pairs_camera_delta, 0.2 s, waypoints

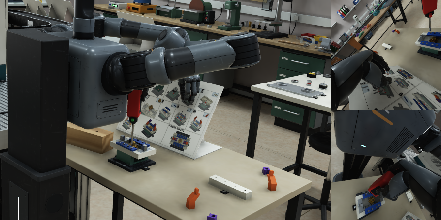R -105 -48 1719, -9 96 28, -100 -7 -6, 35, tips 25 20 124, 26 72 125, 6 69 124, -14 43 56. L 78 -49 1970, -8 95 29, -44 -30 85, 19, tips 17 -29 123, 25 -64 125, 6 -64 125, -13 -41 67. Base. Camera 734, 8 -95 -29

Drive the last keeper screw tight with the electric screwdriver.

R: position x=+0 y=-1 z=+0 rotation rx=+0.0 ry=+0.0 rz=+0.0 grip=-15 thumb thumb_x=-1 thumb_y=+41 thumb_z=-16 index index_x=-2 index_y=-22 index_z=-6 middle middle_x=-1 middle_y=-16 middle_z=-7 ring ring_x=+0 ring_y=+0 ring_z=+0 | L: position x=+0 y=+0 z=+0 grip=+1 thumb thumb_x=+0 thumb_y=+0 thumb_z=+0 index index_x=+0 index_y=-1 index_z=+0 middle middle_x=+0 middle_y=+0 middle_z=+0 ring ring_x=+0 ring_y=+0 ring_z=+0 | base forward=+0 left=+0 turn_left=+0.0
